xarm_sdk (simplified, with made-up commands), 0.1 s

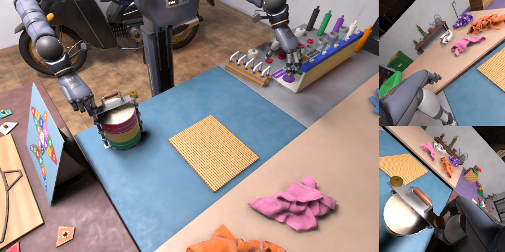R 388 -534 227, -1 0 -100, 99 15 -1, 18, tips 15 23 124, 15 69 125, 7 45 69, -10 42 62, -22 41 55. L 630 127 293, 0 0 -100, -100 0 0, 96, tips 15 12 123, 21 -106 124, 4 -106 125, -13 -107 122, -28 -104 102. Base. Camera 1056 -576 818, -53 37 -76, 56 83 1
right.set_servo_cartesian([388.2, -533.8, 227.5, -179.5, 0.1, 98.8])
right.set_gripper_position(163)
right.move_thumb(14.6, 23.3, 123.8)
right.move_index(15.0, 68.7, 124.6)
right.move_middle(6.8, 44.7, 69.0)
right.move_ring(-9.6, 42.4, 61.6)
right.move_little(-21.7, 40.9, 55.4)
left.set_servo_cartesian([629.6, 126.5, 293.2, 180.0, 0.0, -90.0])
left.set_gripper_position(850)
left.move_thumb(15.1, 12.0, 123.1)
left.move_index(21.1, -105.7, 124.2)
left.move_middle(4.0, -106.2, 125.3)
left.move_ring(-12.5, -106.9, 121.6)
left.move_little(-28.1, -104.4, 102.2)
base.move(0.0, 0.0, 0.0)

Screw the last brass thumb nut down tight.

right.set_servo_cartesian([388.3, -534.1, 227.1, -179.5, 0.1, 98.8])
right.set_gripper_position(153)
right.move_thumb(3.4, 25.3, 123.9)
right.move_index(26.8, 67.2, 124.7)
right.move_middle(6.8, 44.6, 68.2)
right.move_ring(-9.7, 42.4, 61.8)
right.move_little(-21.3, 40.9, 55.0)
left.set_servo_cartesian([629.5, 126.4, 293.2, 180.0, 0.0, -90.0])
